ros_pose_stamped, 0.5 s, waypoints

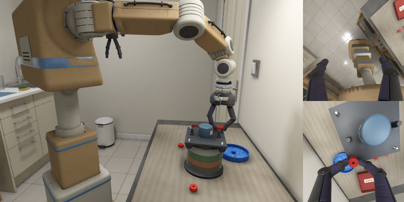R 420 -518 169, 0 1 -100, -24 97 1, 18, tips 0 -18 145, 0 17 146. L 327 117 444, 0 0 -100, 0 -100 0, 126, tips 0 75 146, 0 -74 147. Base. Camera -256 -869 467, 64 72 -25, 75 -67 -2
right_pose: {position: {x: 0.4197, y: -0.5185, z: 0.1690}, orientation: {x: -0.121, y: 0.993, z: 0.005, w: 0.003}}
right_gripper: {position: 0.0183}
right_thumb: {thumb_x: 0.0000, thumb_y: -0.0179, thumb_z: 0.1454}
right_index: {index_x: 0.0000, index_y: 0.0171, index_z: 0.1463}
left_pose: {position: {x: 0.3268, y: 0.1171, z: 0.4435}, orientation: {x: -1.000, y: 0.000, z: 0.002, w: 0.000}}
left_gripper: {position: 0.1261}
left_thumb: {thumb_x: 0.0000, thumb_y: 0.0746, thumb_z: 0.1460}
left_index: {index_x: 0.0000, index_y: -0.0740, index_z: 0.1466}
base: {forward: 0.0000, left: 0.0000, turn_left: 0.000}

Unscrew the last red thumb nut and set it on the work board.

right_pose: {position: {x: 0.4197, y: -0.5185, z: 0.1690}, orientation: {x: -0.621, y: 0.784, z: 0.002, w: 0.001}}
right_gripper: {position: 0.0040}
right_thumb: {thumb_x: 0.0000, thumb_y: -0.0065, thumb_z: 0.1410}
right_index: {index_x: 0.0000, index_y: -0.0012, index_z: 0.1388}
left_pose: {position: {x: 0.3265, y: 0.1168, z: 0.4439}, orientation: {x: -1.000, y: 0.000, z: 0.002, w: 0.000}}
base: {forward: -0.0001, left: 0.0002, turn_left: 0.000}
